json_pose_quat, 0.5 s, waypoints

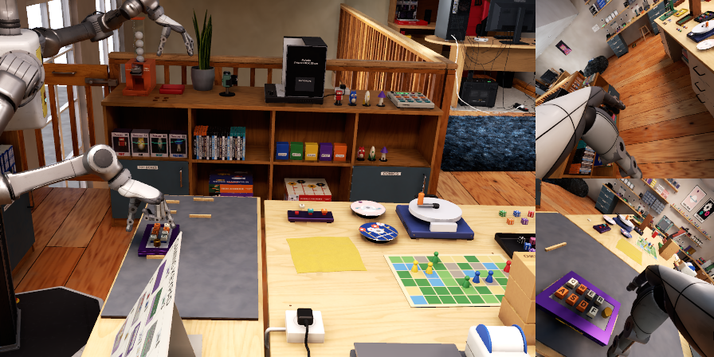R 370 -558 101, 6 -2 -100, 94 -33 7, 72, tips 9 -10 133, 16 110 135, 7 47 80, -11 44 71. L 618 213 439, 0 0 -100, -100 0 0, 104, tips 9 10 133, 25 -112 135, 6 -113 135, -11 -113 131. Base. Camera 143 -1939 804, 35 86 -37, 93 -37 4
{"right": {"position": [0.370, -0.558, 0.101], "rotation": [0.028, 0.815, 0.578, 0.020], "gripper": 0.072, "thumb": [0.009, -0.010, 0.133], "index": [0.016, 0.110, 0.135], "middle": [0.007, 0.047, 0.080], "ring": [-0.011, 0.044, 0.071]}, "left": {"position": [0.618, 0.213, 0.439], "rotation": [0.000, 0.707, -0.707, -0.001], "gripper": 0.104, "thumb": [0.009, 0.010, 0.133], "index": [0.025, -0.112, 0.135], "middle": [0.006, -0.113, 0.135], "ring": [-0.011, -0.113, 0.131]}, "base": [0.000, 0.000, 0.000]}

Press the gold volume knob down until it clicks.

{"done": true}
